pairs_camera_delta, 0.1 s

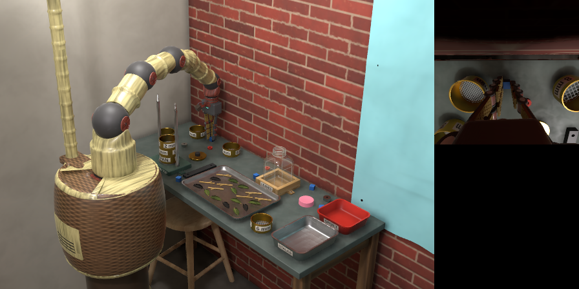R -25 -45 2894, 1 89 45, 67 33 -67, 18. Base. Camera 2046, 0 -89 -45

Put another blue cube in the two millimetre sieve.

position x=+0 y=-5 z=-3 grip=-8 | base forward=+0 left=+0 turn_left=+0.0
